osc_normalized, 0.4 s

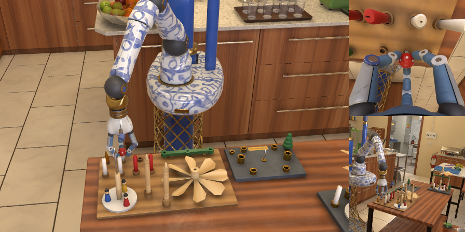R 527 -153 55, 7 2 -100, -23 -97 -4, 26, tips 0 -20 146, 17 10 146, -19 11 146. Base. Camera 1608 121 901, -84 -7 -53, -8 100 0

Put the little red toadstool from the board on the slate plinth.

[-0.044, 0.253, 0.219, 0.012, -0.162, 0.014, 0.85, 0.000, 0.000, 0.000, 0.000, 0.000, 0.000, 0.000, 0.000, 0.000, 0.000, 0.000, 0.000]
